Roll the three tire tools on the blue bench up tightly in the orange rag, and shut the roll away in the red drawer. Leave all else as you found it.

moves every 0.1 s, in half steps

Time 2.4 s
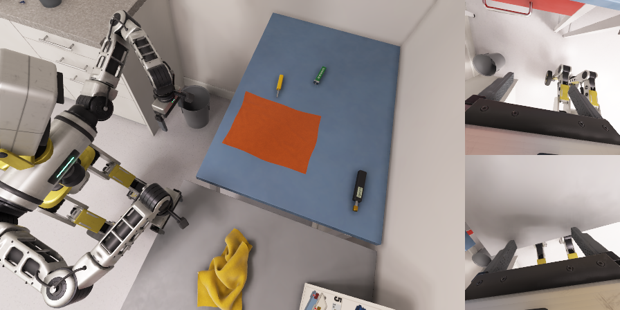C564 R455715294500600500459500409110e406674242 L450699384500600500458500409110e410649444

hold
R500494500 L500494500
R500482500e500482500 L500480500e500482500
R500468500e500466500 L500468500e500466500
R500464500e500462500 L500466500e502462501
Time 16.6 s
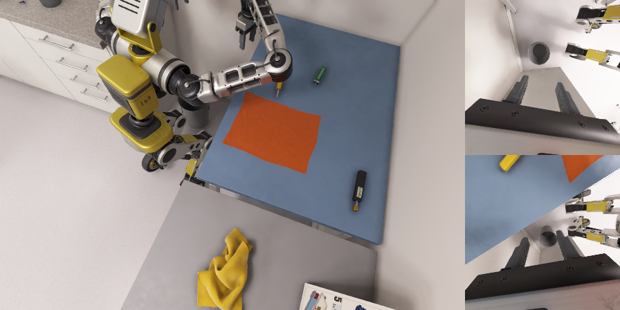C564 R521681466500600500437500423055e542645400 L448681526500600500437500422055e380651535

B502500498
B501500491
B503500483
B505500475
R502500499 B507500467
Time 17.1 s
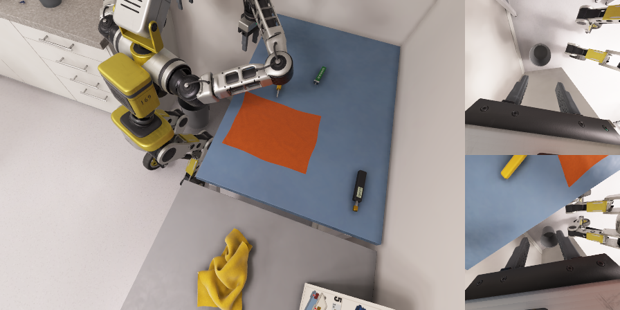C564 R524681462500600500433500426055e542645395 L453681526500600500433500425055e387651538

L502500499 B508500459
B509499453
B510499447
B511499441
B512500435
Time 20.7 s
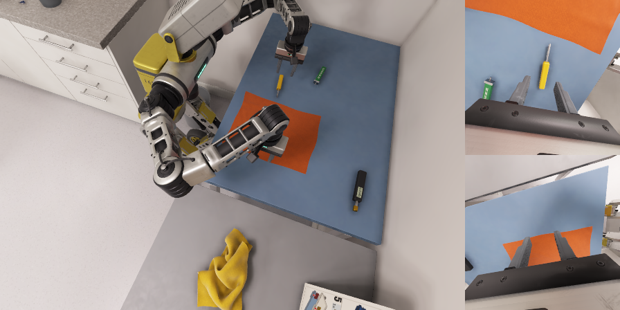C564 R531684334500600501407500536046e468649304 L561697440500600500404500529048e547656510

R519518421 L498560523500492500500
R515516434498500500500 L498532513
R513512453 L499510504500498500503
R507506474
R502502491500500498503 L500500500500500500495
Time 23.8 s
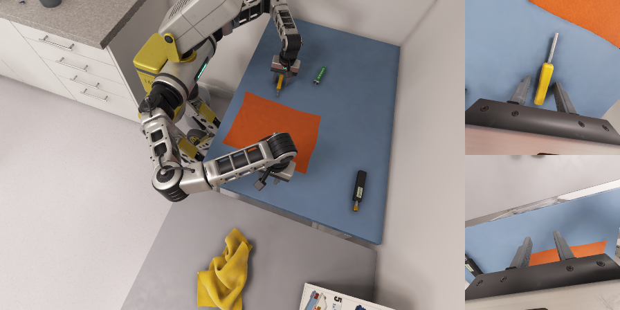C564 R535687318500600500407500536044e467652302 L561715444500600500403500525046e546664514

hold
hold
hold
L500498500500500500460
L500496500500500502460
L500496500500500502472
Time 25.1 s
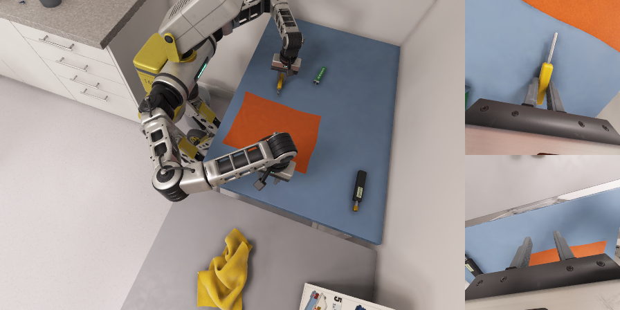C564 R535687318500600500407500536044e467652302 L561712443500600500403500525017e546663514

L499440464
L496440440500502500500
L496460417500506500500
L495484403500506500500e531478410
L494496397500506500500e525482403
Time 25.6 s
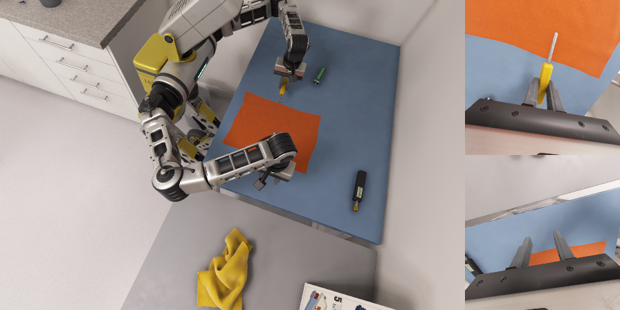C564 R535687318500600500407500536044e467652302 L560700422499600501404499528017e553656496

L494498397500506500500e519488402
L496500397498506500500e513492400
L496500397498508498500
L494502399498508498500
L494504401500506498500
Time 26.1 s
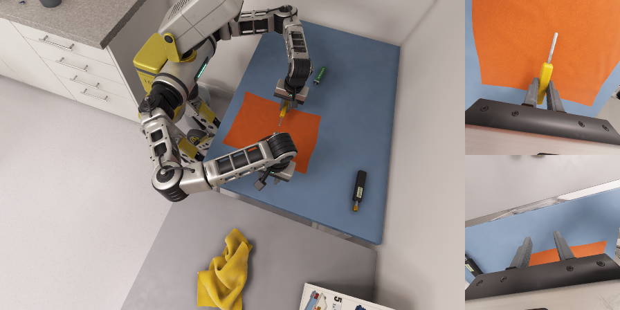C564 R535687318500600500407500536044e467652302 L558700397499600500406499534017e556654468

L498514417500504500500
L498528437498504500500
L498540462
L500546482e499516486
L501542494
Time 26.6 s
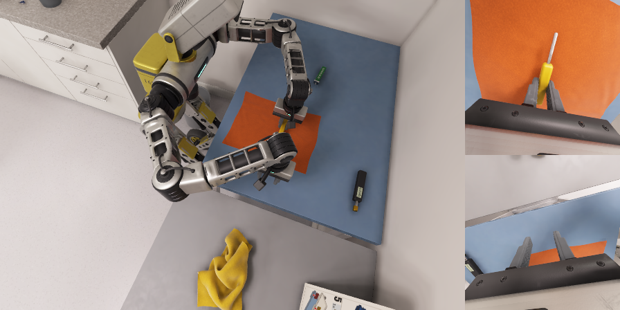C564 R535687318500600500407500536044e467652302 L558709382499600500407499536017e554658454

L500536500
L500522500
L500510500500500500514
L500504500500500500509
hold
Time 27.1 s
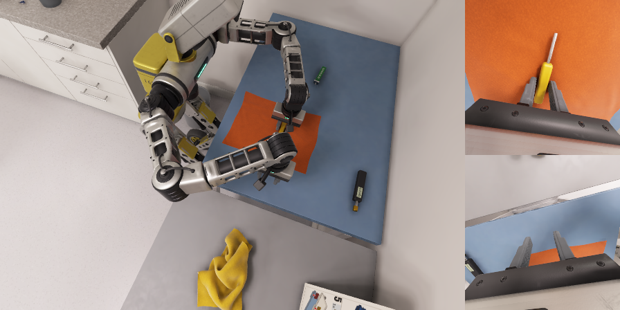C564 R535687318500600500407500536044e467652302 L558714381499600500407500536026e554661454

hold
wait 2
L500482500
L500462500
L500444500
L500432500
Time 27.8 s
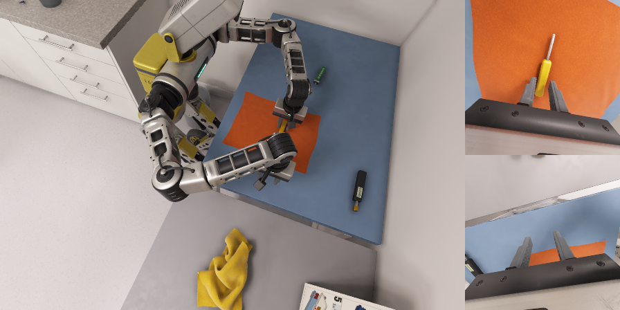C564 R535687318500600500407500536044e467652302 L558708382499600500407499536026e554657454

L500438500
L500456500
L500478500
hold
L500500500
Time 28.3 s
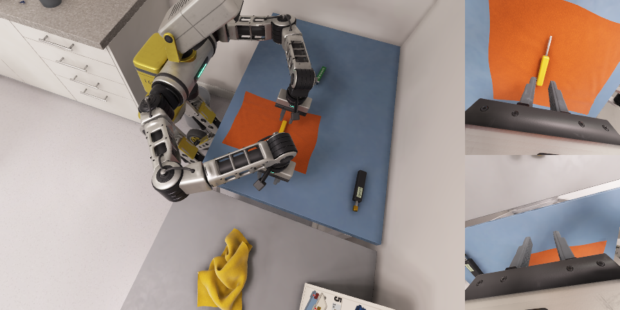C564 R535687318500600500407500536044e467652302 L558696382499600500407499536026e552653453

hold
B500500499
B502500491
B506500476
B510500459
R499502496 B513499445
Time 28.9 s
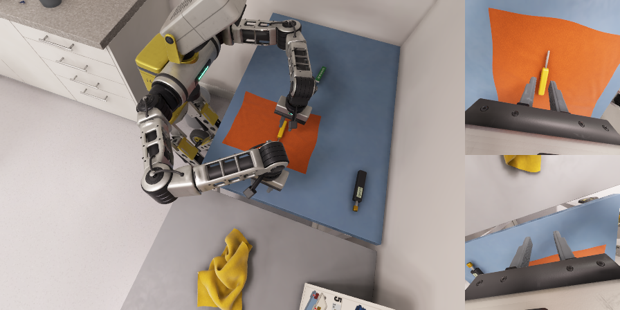C564 R527687310500600500410500545044e461652301 L556696371499600500411499545026e556653445

L499500498 B515499437
R497500499 B515499434
L499500498 B515499437
B513499444
B510500455
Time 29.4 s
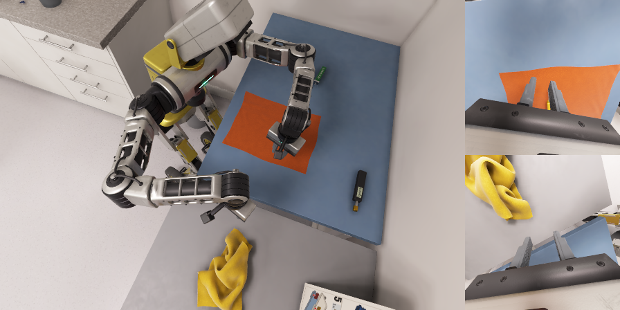C564 R507687293500600500422500563044e437652298 L548696346499600500422499563026e564653415

L501500502 B507500470
B503500487
R504500502 L502500503
hold
hold
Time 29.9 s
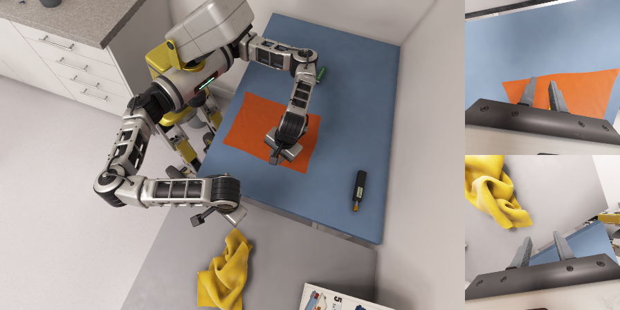C564 R501687290500600500426500567044e432652298 L545696341499600500426500567026e565653409

hold
hold
hold
L529500501491492501504
L561500499483484503511
L585500501475480506500
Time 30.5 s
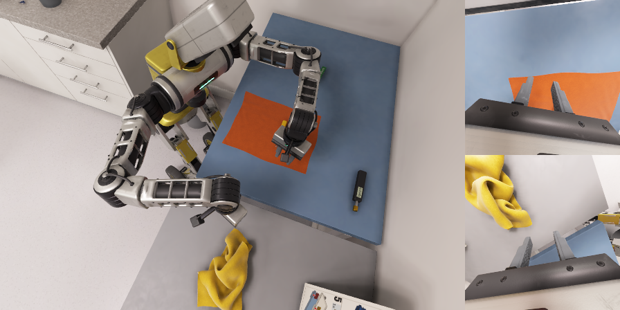C564 R501687290500600500426500567044e432652298 L554696341498600491421504561037e569654413

L597498500472476504506
L604496501470474505500
L604498501470474505507
L604498501470474505500e525516555
L604496501470474505506
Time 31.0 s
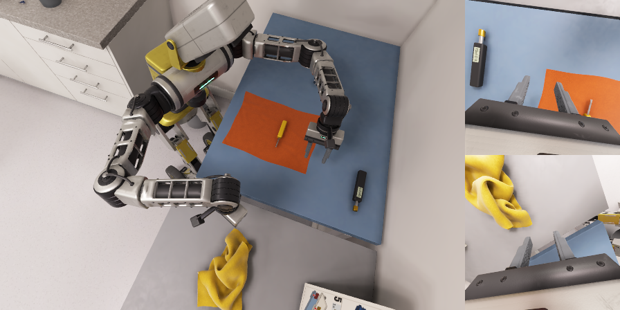C564 R501687290500600500426500567044e432651298 L583695341499593463408514537056e578660430

L606496500470474505500
L606498500470476505507
L605496502470474505500
L605496502472474504503
L604506503476480503500
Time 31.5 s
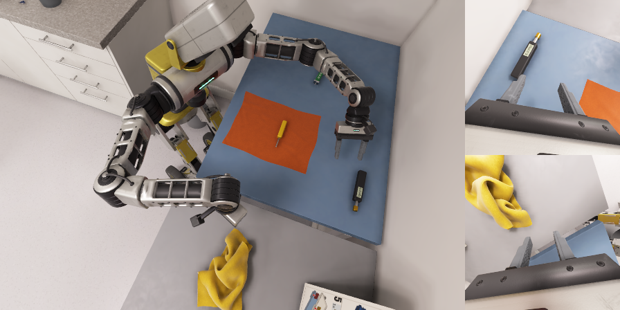C564 R501687290500600500426500567044e432651298 L612695341507580440402516510066e581666439

L599516504482484502500
L579524505490490499500
L553524502
L526514500
L506504499500500500500
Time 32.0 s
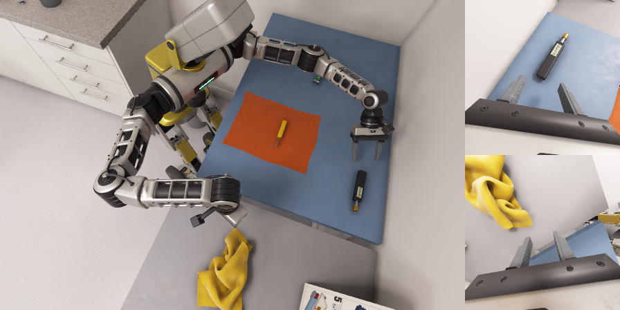C564 R501687290500600500426500567044e432651298 L628700342510576435401516504066e581670436

hold
hold
L501514490500506500500
L502528480500512500500
L501536471500510500500
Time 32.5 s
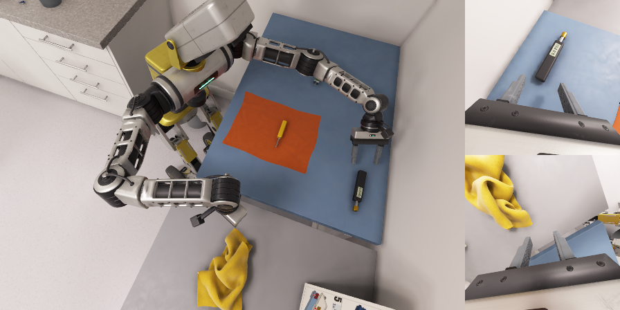C564 R501687290500600500426500567044e432651298 L628704339506576435402516509066e579672432

L501538468
L502536470
L503530475500500500483
L502520485
L501510494
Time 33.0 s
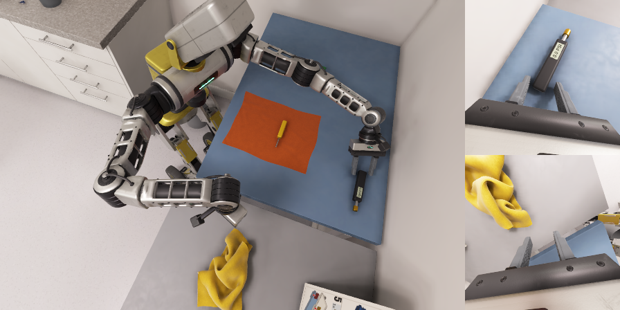C564 R501687290500600500426500567044e432651298 L628711333505576435402516510049e575674421

hold
hold
L500500500500500500460
L500502500500500500460
L498504501500500500490
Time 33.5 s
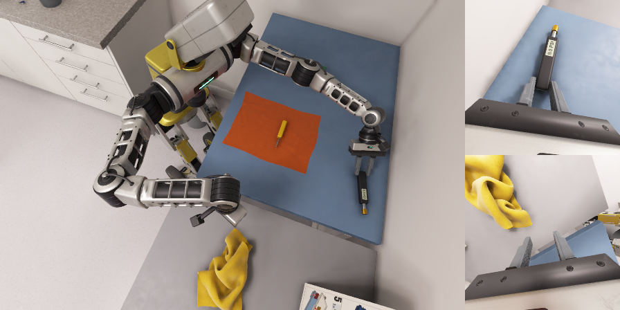C564 R501687290500600500426500567044e432651298 L628711333506575434402516510028e575674421

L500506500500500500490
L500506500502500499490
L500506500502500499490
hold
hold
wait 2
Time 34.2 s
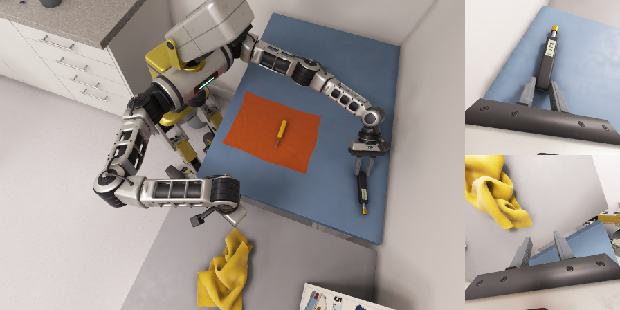C564 R501687290500600500426500567044e432651298 L628711333506575434402516510028e575674421

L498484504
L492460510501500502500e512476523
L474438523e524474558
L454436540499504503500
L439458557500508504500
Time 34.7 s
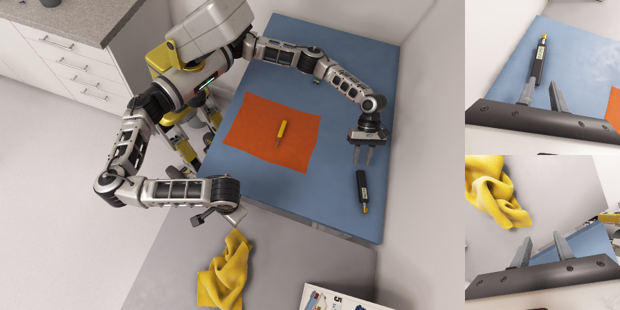C564 R501687290500600500426500567044e432652298 L621699340504575435402515511021e580670433

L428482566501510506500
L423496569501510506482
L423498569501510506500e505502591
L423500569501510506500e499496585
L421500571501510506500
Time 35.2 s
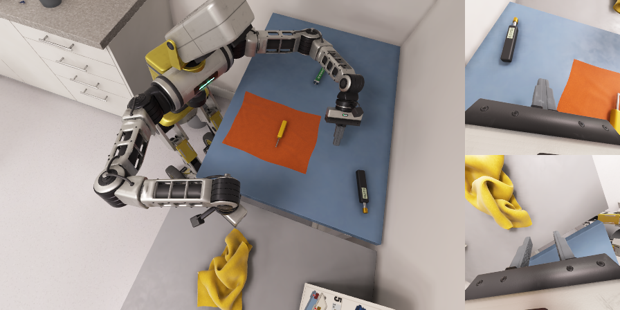C564 R501687290500600500426500567044e432652298 L600698359495576436402511519000e582671459

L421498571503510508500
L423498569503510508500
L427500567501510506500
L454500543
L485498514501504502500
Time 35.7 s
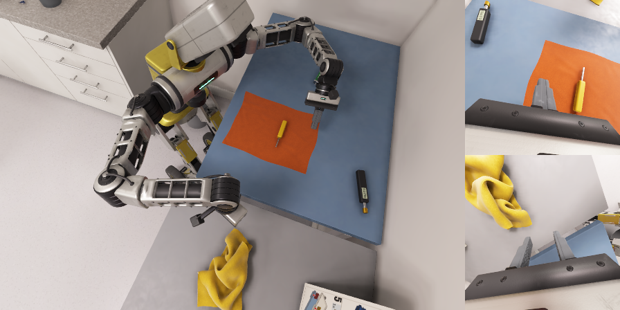C564 R501687290500600500426500567044e432652298 L583697374488577437404506526000e579672478

hold
hold
L500500500
L504500495500498500540
L522498482503492498540
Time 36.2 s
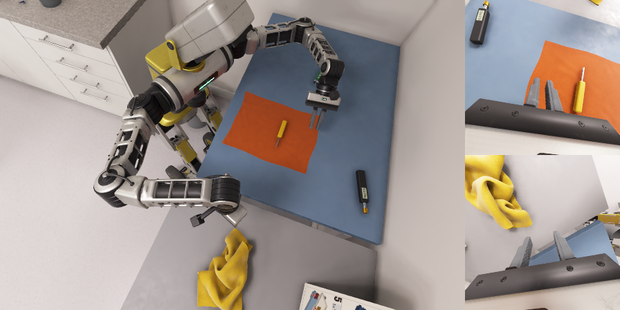C564 R501687290500600500426500567044e432652298 L584697373488577437404506526013e579672477

L543496466507486496535
L558496449508480495500
L570494439509474492508
L575494439509472492500
L575492439509472492507e505476414
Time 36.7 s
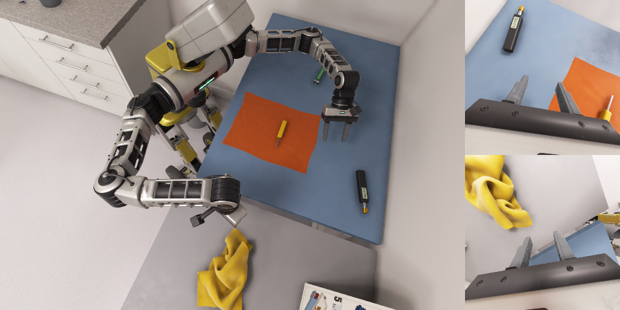C564 R501687290500600500426500567044e432652298 L600696360503582443401509508056e582669459

L575494439511472491500e500470413
L575494439509474492503
L572504438506480494500
L566516444504486495500
L551516454502492496500
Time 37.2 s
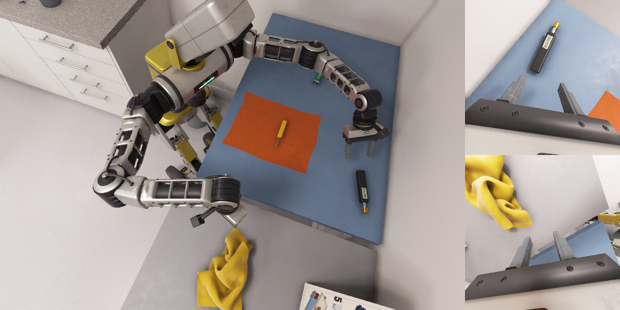C564 R501688289500600500426500567044e432651298 L621697342519586452402515488066e580665434

L533514470
L517508485
hold
hold
hold
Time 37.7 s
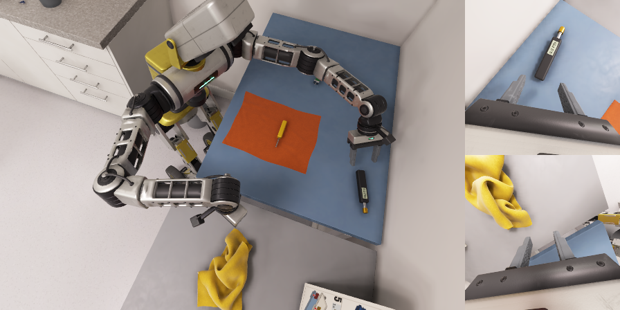C564 R501687290500600500426500567044e432651298 L624698339520586452402516487066e578665427

L506516494500494500500
L510532486500488500500
L512542481500490500500
L512544478
L511540479500498500500
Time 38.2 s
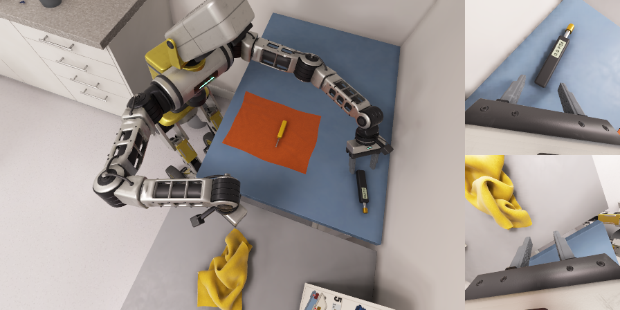C564 R501687290500600500426500567044e432651298 L627708335523586454403515481066e576668421

L508534483500498500483
L505520490
L502510496
hold
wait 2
L500500500500500500460
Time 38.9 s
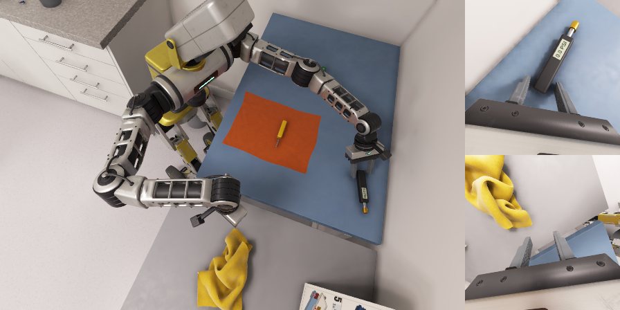C564 R501687290500600500426500567044e432651298 L628712333523586454403516480049e573670417

L500500500500500500460
L500500500500500500460
L500504500500500500490
L500504500500500500490
L500504500500500500490
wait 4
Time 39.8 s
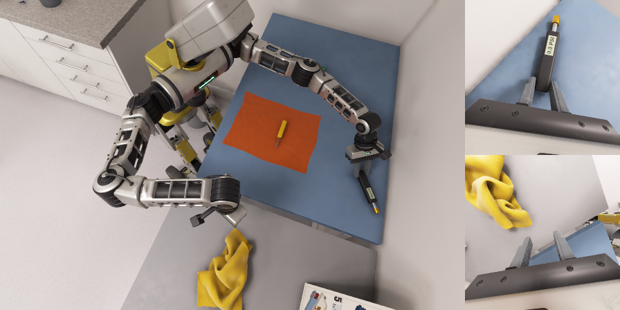C564 R501687290500600500426500567044e432651298 L628712333523585453403516480028e573670417

L498482504
L491458508
L474438523500504500500
L456436539501510502500
L441456556500514504500e532488589
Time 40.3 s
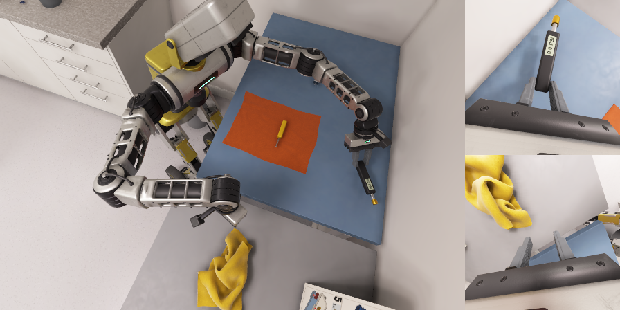C564 R501687290500600500426500567044e432651298 L622700338522586453403516484028e578666427

L428482566500518507500e529494600
L423496569500520507500e521508598
L423498569500520507500e512510591
L421502571503518508500
L421500571501520506500
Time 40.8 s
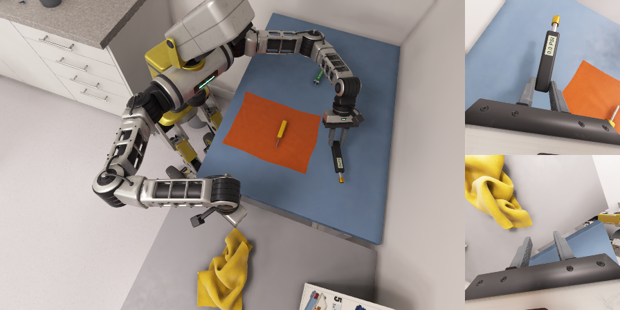C564 R501687290500600500426500567044e432651298 L602698357509587451401511500028e583667452

L421500571501520506500
L423500569500520507500
L423500569500520507500
L421498571501518506500
L421498571501518506500e483496567
